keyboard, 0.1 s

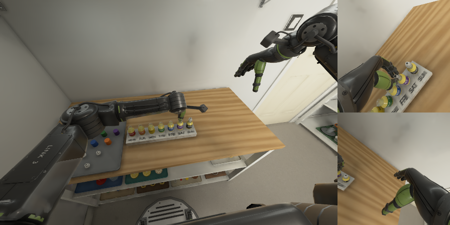R 317 240 418, 0 100 0, -15 0 99, 96, tips 15 -12 123, 21 106 124, 4 106 125, -13 107 122, -28 104 102. L 64 463 411, 0 100 0, -20 0 -98, 6, tips 15 -37 124, 24 -58 126, 6 -57 125, -10 -42 58, -22 -41 52. Base. Camera 1360, 0 71 70, 100 0 0

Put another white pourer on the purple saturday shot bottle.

L> x6 thumb 0 1 0 ring 0 1 1 little 0 1 2
